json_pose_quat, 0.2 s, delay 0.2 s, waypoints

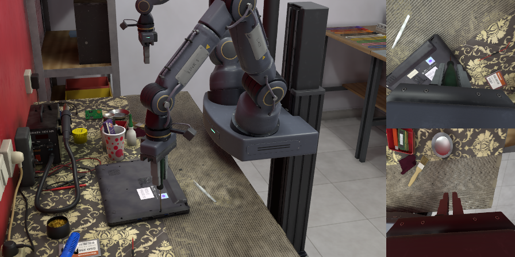R 341 -377 233, 0 0 -100, 0 -100 0, 8. L 422 398 128, 0 0 -100, 63 78 -1, 26. Base. Camera 588 1452 747, -22 -89 -41, -97 23 1
{"right": {"position": [0.341, -0.377, 0.233], "rotation": [0.001, -1.000, -0.002, 0.000], "gripper": 0.008}, "left": {"position": [0.422, 0.398, 0.128], "rotation": [0.002, -0.333, -0.943, 0.002], "gripper": 0.026}, "base": [0.000, 0.000, 0.000]}

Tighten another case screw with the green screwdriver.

{"right": {"rotation": [0.002, -1.000, -0.002, 0.000], "gripper": 0.009}, "left": {"position": [0.422, 0.398, 0.125], "rotation": [0.001, -0.041, -0.999, 0.000], "gripper": 0.000}, "base": [-0.001, 0.000, 0.000]}
